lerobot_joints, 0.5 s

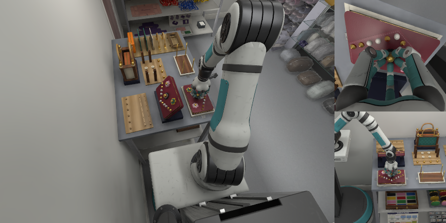R joints 17 33 114 0 33 -159, 518 -135 67, 0 0 -100, -80 60 0, 23, tips 0 -20 147, 19 -6 146, 11 15 146, -12 16 146, -19 -6 147. Torso joints 755. Base. Head -12 60. Camera 8 172 825, 49 -10 -87, -21 -98 0
{"j1.pos": 16.6, "j2.pos": 32.8, "j3.pos": 114.4, "j4.pos": 0.0, "j5.pos": 32.6, "j6.pos": -159.4, "grip.pos": 15, "thumb_x.pos": 0.0, "thumb_y.pos": -19.9, "thumb_z.pos": 146.5, "index_x.pos": 18.7, "index_y.pos": -6.2, "index_z.pos": 146.3, "middle_x.pos": 11.4, "middle_y.pos": 15.5, "middle_z.pos": 146.5, "ring_x.pos": -11.5, "ring_y.pos": 16.2, "ring_z.pos": 146.4, "little_x.pos": -18.6, "little_y.pos": -6.5, "little_z.pos": 146.6, "t1.pos": 755.3, "forward.pos": 0.0, "left.pos": 0.0, "turn_left.pos": 0.0, "pan.pos": -11.8, "tilt.pos": 60.0}

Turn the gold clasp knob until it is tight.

{"j1.pos": 16.5, "j2.pos": 32.8, "j3.pos": 114.5, "j4.pos": -0.1, "j5.pos": 32.6, "j6.pos": -164.3, "grip.pos": 9, "thumb_x.pos": 0.0, "thumb_y.pos": -14.9, "thumb_z.pos": 146.5, "index_x.pos": 14.7, "index_y.pos": -5.2, "index_z.pos": 146.3, "middle_x.pos": 8.4, "middle_y.pos": 11.5, "middle_z.pos": 146.5, "ring_x.pos": -8.5, "ring_y.pos": 12.2, "ring_z.pos": 146.4, "little_x.pos": -13.6, "little_y.pos": -4.5, "little_z.pos": 146.6, "t1.pos": 755.2, "forward.pos": 0.2, "left.pos": 0.0, "turn_left.pos": 0.0, "pan.pos": -11.8, "tilt.pos": 60.0}
